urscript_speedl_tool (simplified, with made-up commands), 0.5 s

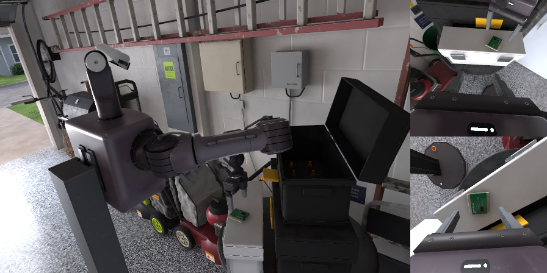R 51 696 926, 0 100 0, 62 0 78, 92. L -135 633 1046, 63 77 -14, -22 0 -97, 68. Camera 1749, -5 38 92, 99 12 0

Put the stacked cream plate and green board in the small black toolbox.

right: speedl(in_tool([-0.003, 0.001, 0.063, 0.00, 0.00, 0.00]), a=5)
right: rq_move(42)
left: speedl(in_tool([0.000, 0.000, 0.000, 0.00, 0.00, 0.00]), a=5)
left: rq_move(97)
